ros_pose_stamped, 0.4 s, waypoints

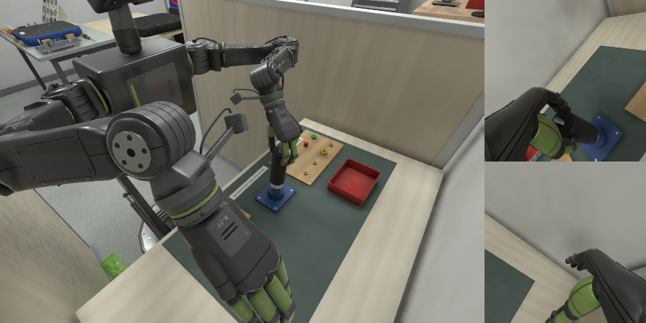R 654 -245 309, 0 0 -100, 100 0 0, 96, tips 15 -12 123, 21 106 124, 4 106 125, -13 107 122, -28 104 102. L 479 113 186, 1 -1 -100, -94 33 -1, 42, tips 16 -18 124, 24 -74 125, 7 -76 125, -10 -42 56, -22 -42 51. Base. Camera 739 -344 645, -49 55 -68, 77 64 -3
right_pose: {position: {x: 0.6541, y: -0.2449, z: 0.3094}, orientation: {x: -0.707, y: -0.707, z: 0.001, w: 0.002}}
right_gripper: {position: 0.0960}
right_thumb: {thumb_x: 0.0149, thumb_y: -0.0120, thumb_z: 0.1231}
right_index: {index_x: 0.0211, index_y: 0.1057, index_z: 0.1242}
right_middle: {middle_x: 0.0039, middle_y: 0.1063, middle_z: 0.1253}
right_ring: {ring_x: -0.0126, ring_y: 0.1067, ring_z: 0.1216}
right_little: {little_x: -0.0282, little_y: 0.1044, little_z: 0.1022}
left_pose: {position: {x: 0.4787, y: 0.1130, z: 0.1858}, orientation: {x: -0.579, y: 0.816, z: -0.007, w: 0.004}}
left_gripper: {position: 0.0423}
left_thumb: {thumb_x: 0.0157, thumb_y: -0.0176, thumb_z: 0.1243}
left_index: {index_x: 0.0241, index_y: -0.0741, index_z: 0.1252}
left_middle: {middle_x: 0.0067, middle_y: -0.0757, middle_z: 0.1249}
left_ring: {ring_x: -0.0100, ring_y: -0.0422, ring_z: 0.0559}
left_little: {little_x: -0.0219, little_y: -0.0419, little_z: 0.0508}
base: {forward: 0.0000, left: 0.0000, turn_left: 0.000}

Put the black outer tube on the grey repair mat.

right_pose: {position: {x: 0.6533, y: -0.2445, z: 0.3101}, orientation: {x: -0.707, y: -0.707, z: 0.001, w: 0.001}}
left_pose: {position: {x: 0.4808, y: 0.1176, z: 0.3349}, orientation: {x: -0.578, y: 0.816, z: -0.008, w: 0.005}}
left_gripper: {position: 0.0278}
left_thumb: {thumb_x: 0.0163, thumb_y: -0.0385, thumb_z: 0.1193}
left_index: {index_x: 0.0227, index_y: -0.0633, index_z: 0.1225}
left_middle: {middle_x: 0.0062, middle_y: -0.0660, middle_z: 0.1223}
left_ring: {ring_x: -0.0105, ring_y: -0.0418, ring_z: 0.0565}
left_little: {little_x: -0.0212, little_y: -0.0411, little_z: 0.0514}
base: {forward: 0.0002, left: 0.0000, turn_left: 0.000}
